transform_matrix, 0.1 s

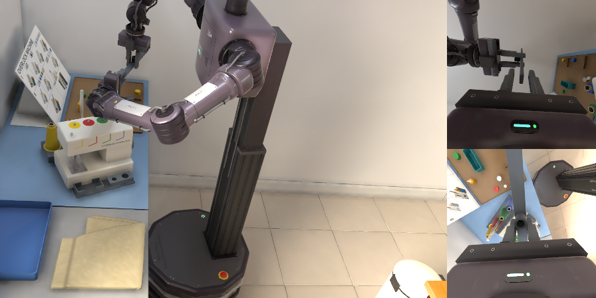R 341 -208 380, 0 0 -100, -87 50 0, 21. L 391 -118 380, -49 -87 0, 1 0 -100, 30. Base. Camera 627 1388 1282, -33 -72 -61, -94 28 18
right matrix: -0.501 -0.865 0.001 0.341 -0.865 0.501 -0.002 -0.208 0.001 -0.002 -1.000 0.380; gripper: 0.021
left matrix: -0.873 0.007 -0.488 0.391 0.488 -0.001 -0.873 -0.118 -0.006 -1.000 -0.003 0.380; gripper: 0.030
base: 0.000 0.000 0.000

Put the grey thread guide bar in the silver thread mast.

right matrix: -0.501 -0.865 0.001 0.341 -0.865 0.501 -0.003 -0.208 0.002 -0.003 -1.000 0.380; gripper: 0.000
left matrix: -0.872 0.002 -0.489 0.385 0.489 0.000 -0.872 -0.130 -0.002 -1.000 -0.001 0.380
